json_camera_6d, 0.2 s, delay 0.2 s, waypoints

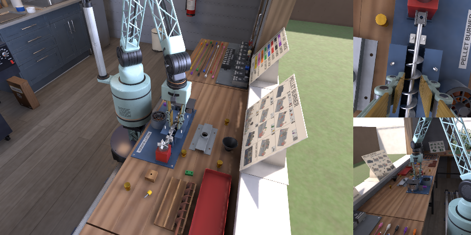R -8 28 1078, -3 75 67, -95 -23 21, 33. Base. Camera 823, 3 -75 -66
{"arm": {"position": [-0.008, 0.028, 1.078], "rotation": [-0.314, 0.624, -0.716, -0.949, -0.234, 0.212], "gripper": 0.033}, "base": [0.000, 0.000, 0.000]}

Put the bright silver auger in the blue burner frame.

{"arm": {"position": [-0.008, 0.028, 1.078], "rotation": [-0.325, 0.619, -0.715, -0.945, -0.240, 0.222], "gripper": 0.000}, "base": [-0.001, 0.000, 0.000]}
